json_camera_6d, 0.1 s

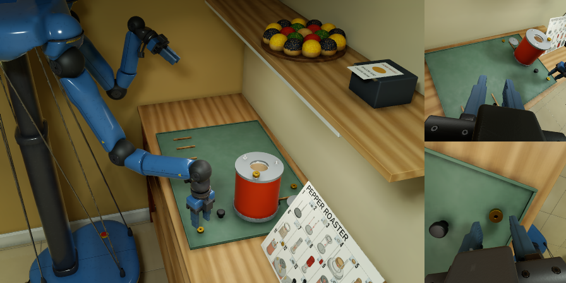R -42 284 1549, -1 84 55, -71 38 -60, 44. L -161 -350 1845, 74 67 -2, -37 39 -84, 28. Base. Camera 1156, 1 -84 -55
{"right": {"position": [-0.042, 0.284, 1.549], "rotation": [0.708, 0.394, -0.586, -0.706, 0.383, -0.595], "gripper": 0.044}, "left": {"position": [-0.161, -0.350, 1.845], "rotation": [0.560, -0.630, -0.538, -0.371, 0.390, -0.843], "gripper": 0.028}, "base": [0.000, 0.000, 0.000]}

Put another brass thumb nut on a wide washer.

{"right": {"position": [-0.042, 0.294, 1.556], "rotation": [0.707, 0.394, -0.586, -0.707, 0.382, -0.595], "gripper": 0.044}, "left": {"position": [-0.161, -0.350, 1.845], "rotation": [0.560, -0.630, -0.538, -0.371, 0.390, -0.843], "gripper": 0.028}, "base": [0.000, 0.000, 0.000]}
